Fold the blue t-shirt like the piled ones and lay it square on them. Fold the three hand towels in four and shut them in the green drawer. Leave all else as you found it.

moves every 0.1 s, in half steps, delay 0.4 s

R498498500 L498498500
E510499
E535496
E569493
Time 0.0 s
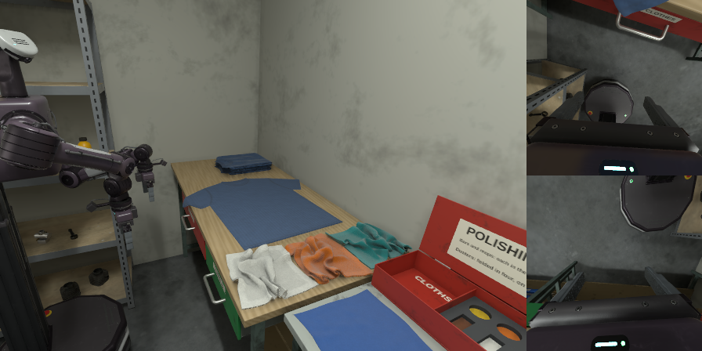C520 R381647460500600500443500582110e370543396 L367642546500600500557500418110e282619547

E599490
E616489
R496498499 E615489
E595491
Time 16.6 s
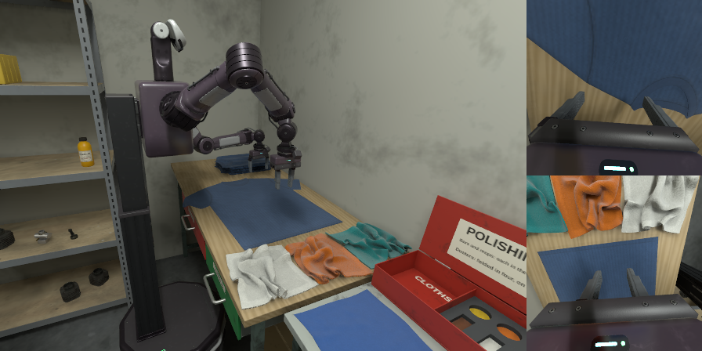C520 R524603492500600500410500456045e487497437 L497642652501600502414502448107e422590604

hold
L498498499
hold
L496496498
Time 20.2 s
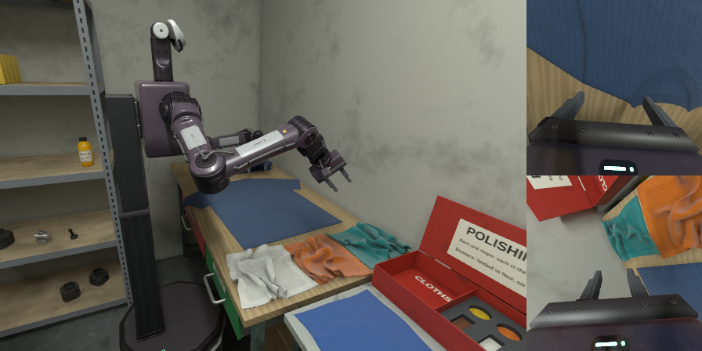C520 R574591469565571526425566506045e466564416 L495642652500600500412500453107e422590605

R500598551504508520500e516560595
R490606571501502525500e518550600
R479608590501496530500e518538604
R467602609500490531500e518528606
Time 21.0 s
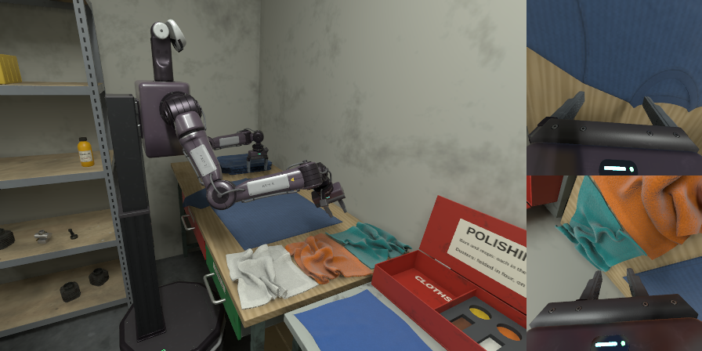C520 R577628486550583525413546518045e470594453 L495642652500600500412500453107e422590605

R454522609485460522500e527478582
R478502558481462515500e531472555
R501488507479468507500e534470530
R517480475480474504500e533472509
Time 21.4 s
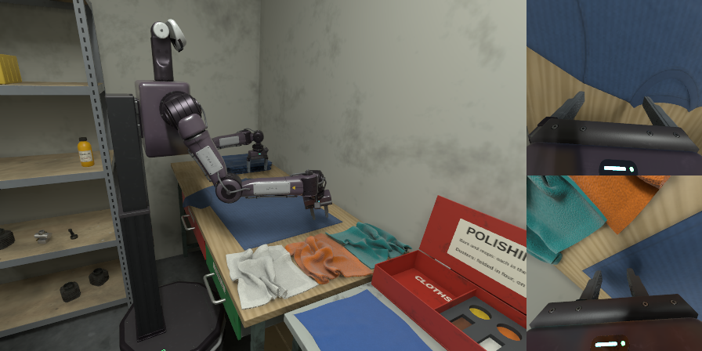C520 R566646515524593529403525503045e472597476 L495642652500600500412500453107e422590605

R525478457481478502500e532474498
R525476452484482501500e530476492
R523476453486486502500e529478492
R519478456488490503500e525480490
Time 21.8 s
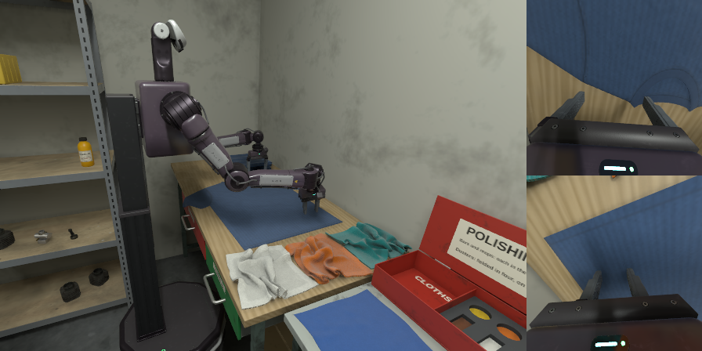C520 R561649530505598519404511473045e478592489 L495643653500600500412500453107e422590604

R516480463490492502500e522482491
R511482468493492501500e518484491
R508486475494494499500e515486492
R503490484496498500500e512488494
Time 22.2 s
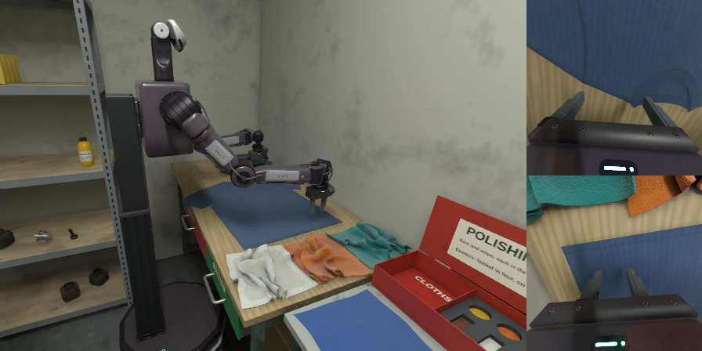C520 R566644521502600507409504458045e483588489 L495643652500600500412500453107e422590604

R500494491e510492498
Re509492500
hold
R497496501
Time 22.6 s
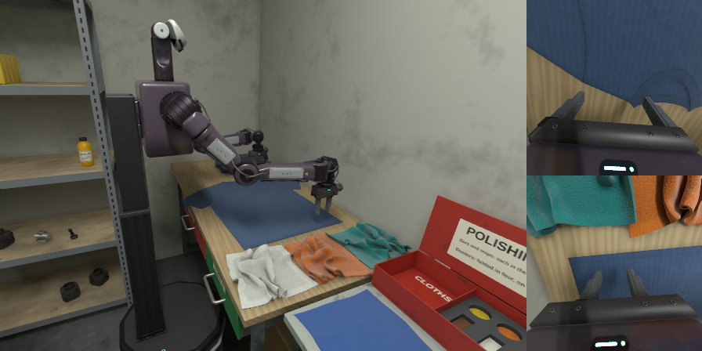C520 R570641514500600501412501453045e486585487 L495642652500600500412500453107e422590604

hold
hold
R497502501500498500504 L496502498500500500493
R498508499 L496506498500500500477
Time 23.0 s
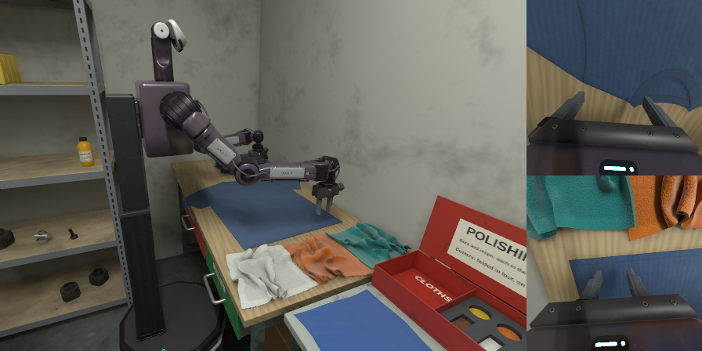C520 R570640513500600500412500453045e486585487 L495643652500600500412500453107e422590604

R496514498 L496512498
R496518498 L498516499499500497460
R496522498 L498518499
R496522498 L496518498500500500460
R496522500 L496518498
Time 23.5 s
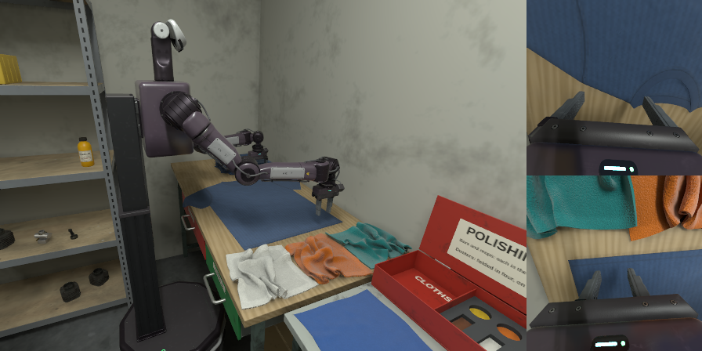C520 R570642513500600500412500452049e487585486 L495644652499600500412500453107e422590605

R496522500 L496520498
R498520499 L496520498
R498520499 L496518498
R496520498 L498518499
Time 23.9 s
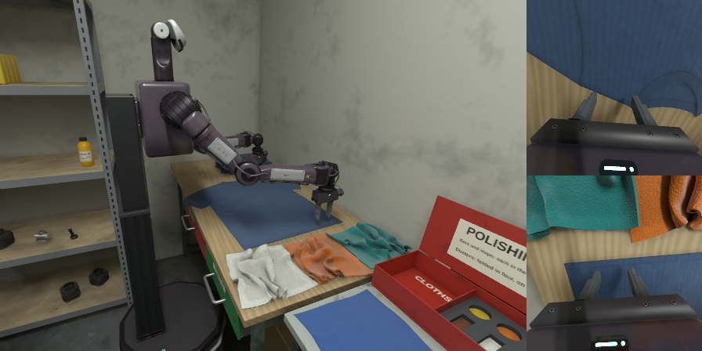C520 R570647513500600500412500452049e487585485 L495648652500600500412500453055e421591606

R496520498 L498516499
R496516500 L498512499
R497510501 L498508499
hold
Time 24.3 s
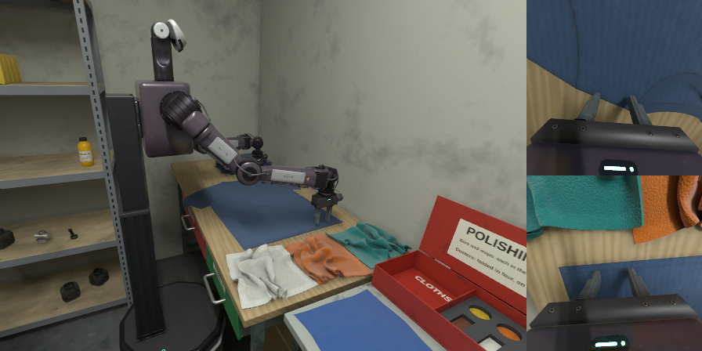C520 R570653513500600500412500452049e488584484 L495653652500600500412500453051e420590607

hold
hold
L496498498
hold
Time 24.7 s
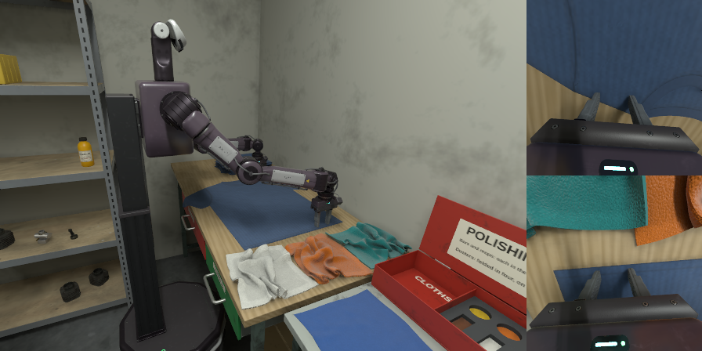C520 R570656513500600500412500452049e488583484 L495656652500600500412500453051e420590608

L495498497
hold
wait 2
R496498500
R496502500 L498502499
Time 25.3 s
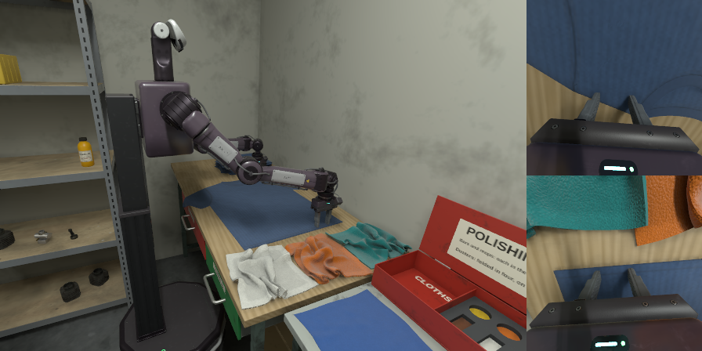C520 R571656513500600500412500452049e488583484 L495656652500600500412500453051e420590608

hold
R496500498 L498500499
R496500498 L498500499500500500497
R496502498 L496502498
R496502498 L496502498
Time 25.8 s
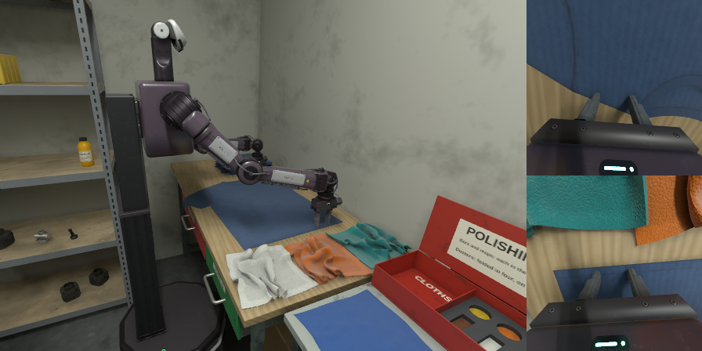C520 R570656513500600500412500452049e488583484 L495656652500600500412500453051e420590608

R496502498
R496504498 L498502499
L499504497
hold
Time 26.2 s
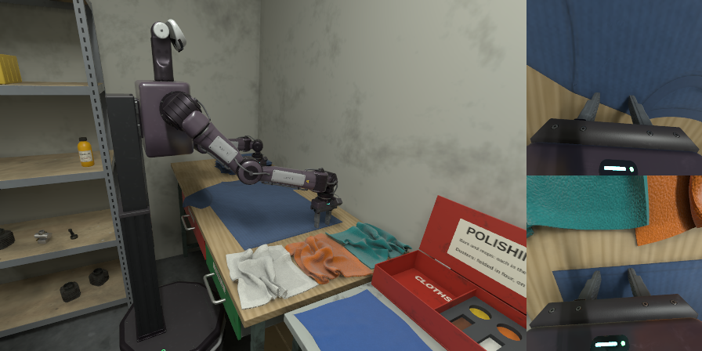C520 R570656513500600500412500452049e488583484 L495657652500600500412500453051e420590608

R496506498
L498504499
hold
R496506498500500500494 L499506497500500500495
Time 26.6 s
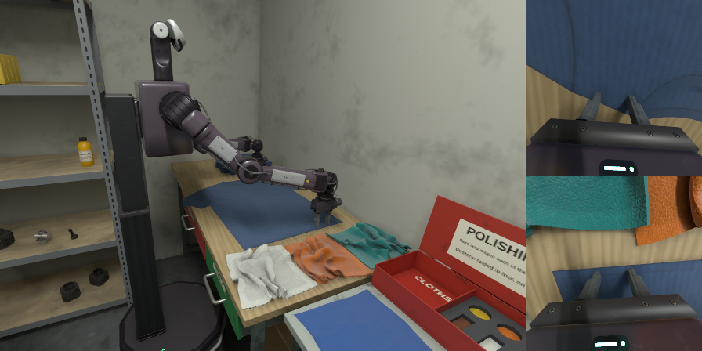C520 R570657513500600500412500452049e489583484 L495657652500600500412500453048e420590608

hold
R496504498 L499504497
hold
R496506498
hold
R496504500500500500497 L496504498501500498496
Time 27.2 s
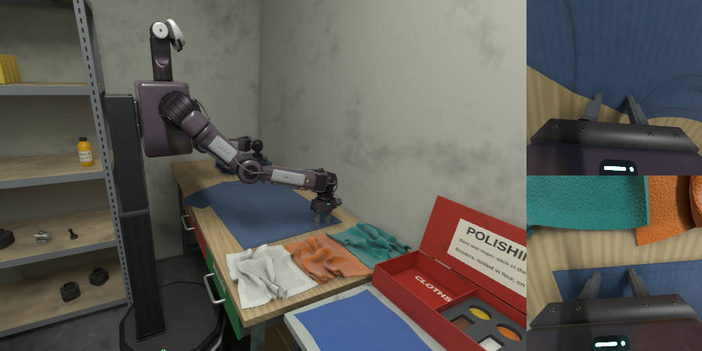C520 R570657513500600500412500452049e489583484 L495657652500600500412500452044e420590608

hold
hold
hold
R495506497500500500495 L499504497500500500496
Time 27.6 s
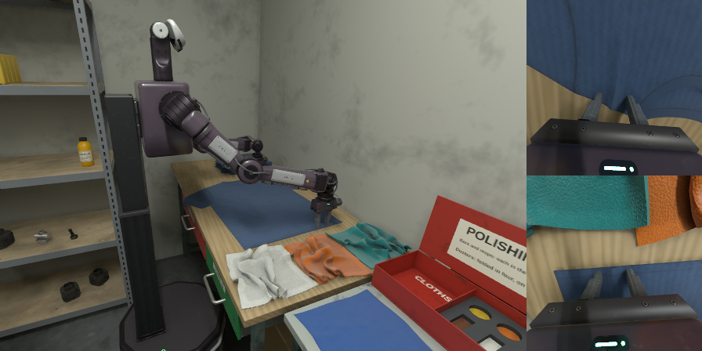C520 R570657513500600500412500452041e489583484 L495657652500600500412500452040e420590608

hold
hold
hold
R496504500499500502496 L499504497500502500495
hold
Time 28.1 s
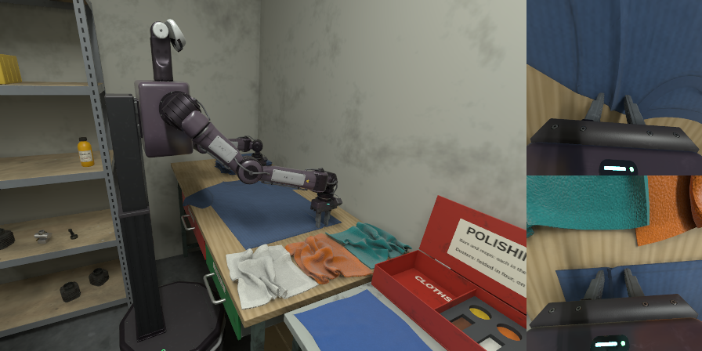C520 R570657513501600500412500452036e489583484 L495657652500600500412500452036e420590608

hold
L496504498
R496506498502500501495 L496504498500500500497
L498504499500500500497
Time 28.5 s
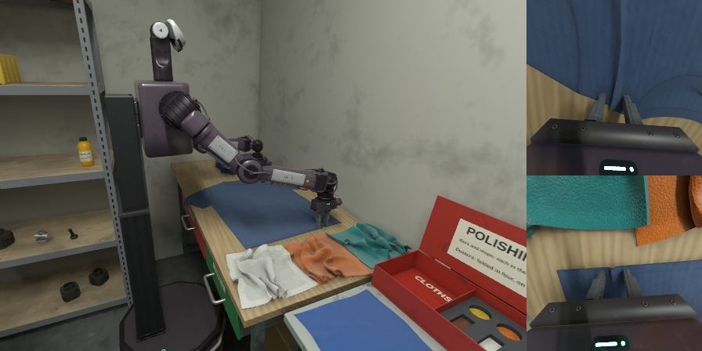C520 R570657513500600500412500452032e489583484 L495657652500600500412500453031e420590608

L499504497
hold
R495506497500500500496 L499506497500500500494
hold
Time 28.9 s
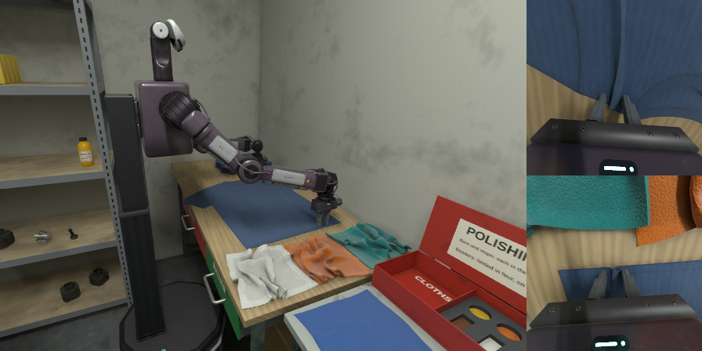C520 R571657513500600500412500452027e489583484 L495657652500600500412500453028e420590608

hold
L496504498
R496506500499500502496 L496504498500500500497
hold
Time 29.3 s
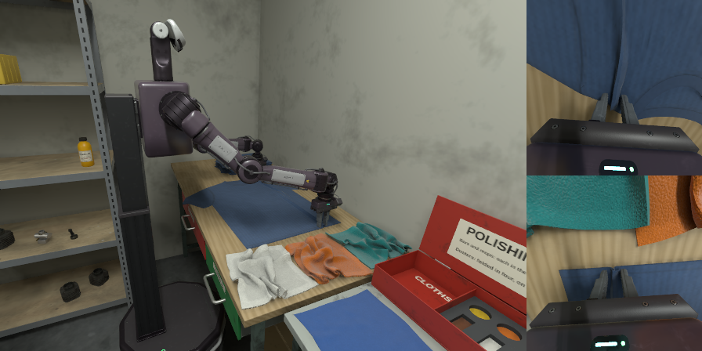C520 R570657513500600500412500452023e489583484 L495657652500600500412500453023e420590608

R494504499500500500500 L499506497
hold
R496506498500500500495 L497506496501500498495
L497504496
hold
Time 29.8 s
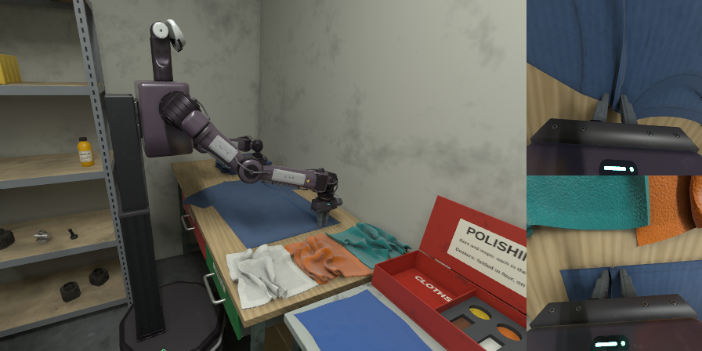C520 R571657513500600500412500452020e489582484 L495657652500600500412500453020e420590608

hold
R496504498500500500496 L497506496499500502496
hold
R496506500
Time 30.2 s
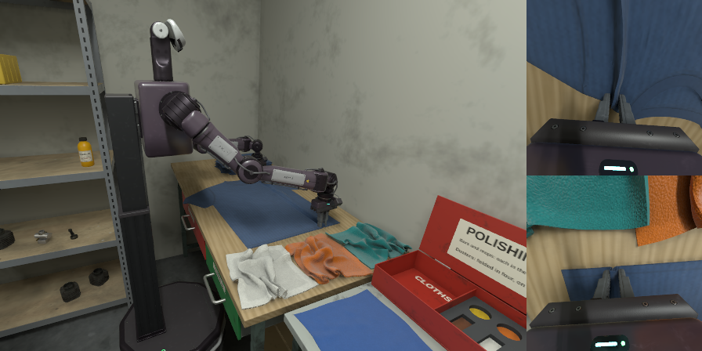C520 R570657513500600500412500452015e489583484 L495657652501600500412501453015e419590608

hold
R496506500500500500497 L498504499500500500497
R496506500500500500497 L498504499500500500497
hold
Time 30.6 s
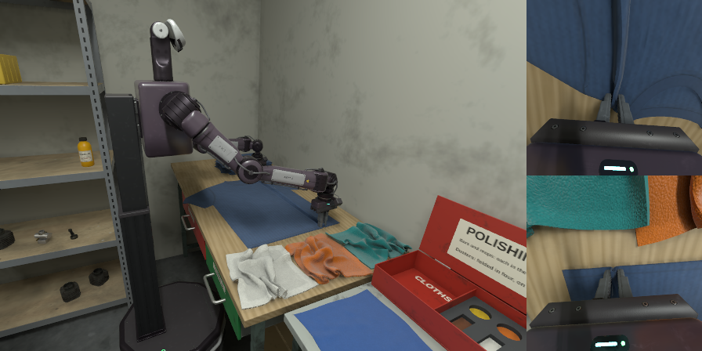C520 R571657513500600500412500452012e489583484 L495657652500600500412500452011e420590608

L497506496
R495506497501500503497 L497506496500500500497
hold
R495506497500500500503 L496504498500502500503
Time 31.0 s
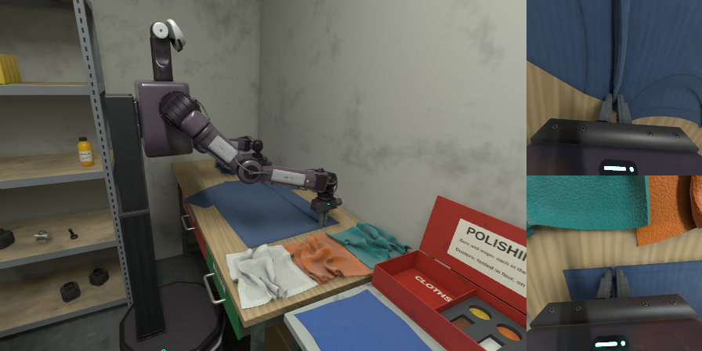C520 R571657513501600500412501452008e489583484 L495657652500600500412500452007e420590608

hold
R494506499500502500495 L496506498500500500495
hold
R495506497499500502500
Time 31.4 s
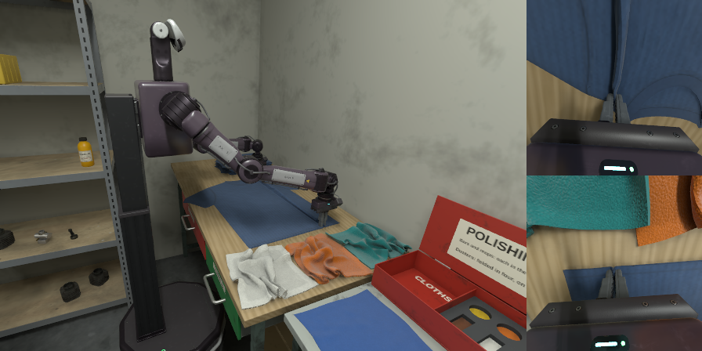C520 R571657513500600500412500452004e489582484 L495657652500600500412500452004e420590608

hold
hold
hold
hold
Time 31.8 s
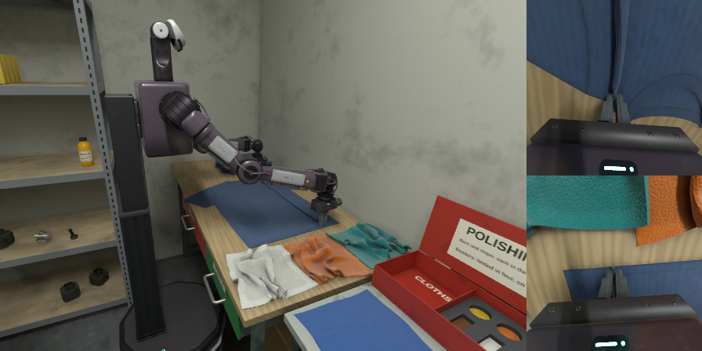C520 R571657513501600500412501453005e489583484 L495657652500600500412500453005e420590608

hold
hold
R494504499
hold
R495506497
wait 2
R495500497500500500500 L498498499
R495492497501500498500 L498490499501500498500
R496478500502500496500 L498478499503500495500
R496464500503500495500 L498466499503500495500
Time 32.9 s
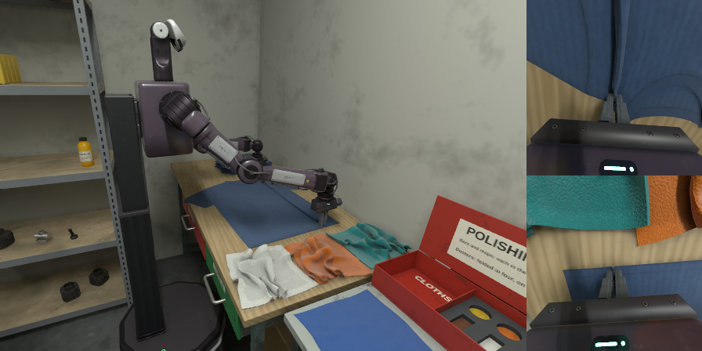C520 R571657513500600500412500452004e489583484 L495657652500600500412500453004e420590608

R496456500503500495500 L498458499503500495500
R496458498503502495500 L498456499503500495500
R498458499503502495500 L501458498503500493500
R498458499503500495500 L502458501503500493500
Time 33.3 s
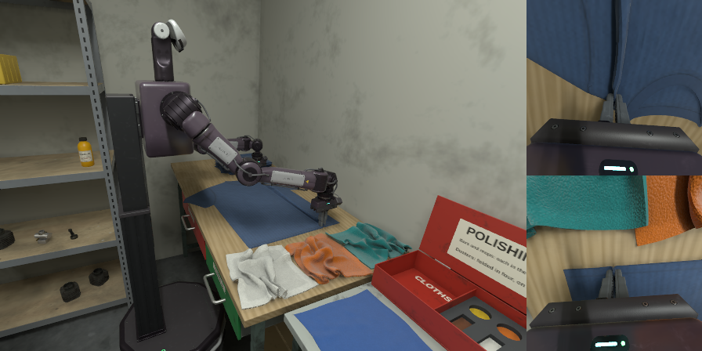C520 R570655513502600501412502452004e487585483 L495655652502600501412502453004e419591607

R498456499503500493500 L502458501503502495500
R498458499503500493500 L500458500503500495500
R496458498503500495500 L499458502503500495500
R498458499503500495500 L499458502503500493500
